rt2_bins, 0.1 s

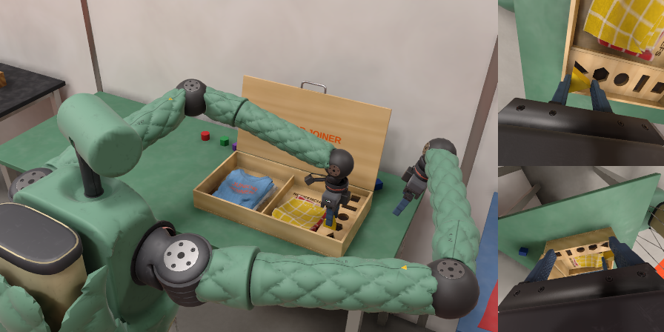R 752 -543 212, -1 34 -94, -100 -3 0, 100. L 664 -358 127, 0 1 -100, 100 4 0, 37. Base. Camera -533 -787 1172, 70 43 -56, 52 -85 0

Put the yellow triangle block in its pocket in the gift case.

0 128 128 128 128 128 128 24 129 128 126 128 128 128 176 128 128 128
